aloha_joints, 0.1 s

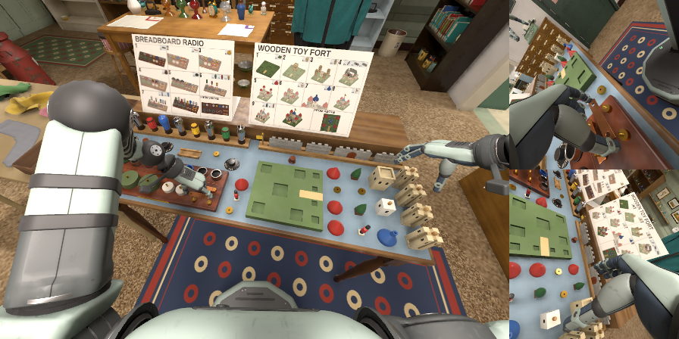R joints 165 88 49 111 83 -18 -90, 401 -387 1018, -1 1 -100, 87 50 -1, 81, tips 13 -10 103, 18 89 104, 3 90 105, -11 90 102. L joints 119 0 -29 96 -68 -25 -85, 438 191 829, 0 0 -100, 16 99 0, 47, tips 13 1 104, 13 -81 105, 5 -37 56, -9 -35 49. Torso joints 670. Base. Camera 125 0 1396, 59 1 -80, 2 -100 0
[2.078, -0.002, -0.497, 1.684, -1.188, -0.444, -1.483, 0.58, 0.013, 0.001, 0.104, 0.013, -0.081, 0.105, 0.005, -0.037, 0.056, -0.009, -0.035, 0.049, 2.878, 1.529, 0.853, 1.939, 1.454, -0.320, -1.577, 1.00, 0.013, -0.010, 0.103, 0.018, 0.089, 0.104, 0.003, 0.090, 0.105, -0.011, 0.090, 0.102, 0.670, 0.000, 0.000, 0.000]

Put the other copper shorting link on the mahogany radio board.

[2.060, -0.007, -0.493, 1.676, -1.186, -0.449, -1.492, 0.40, 0.013, -0.007, 0.105, 0.013, -0.073, 0.106, 0.005, -0.037, 0.056, -0.009, -0.035, 0.049, 2.879, 1.531, 0.854, 1.939, 1.456, -0.319, -1.578, 1.00, 0.013, -0.010, 0.103, 0.018, 0.089, 0.104, 0.003, 0.090, 0.105, -0.011, 0.090, 0.102, 0.670, 0.000, 0.000, 0.000]
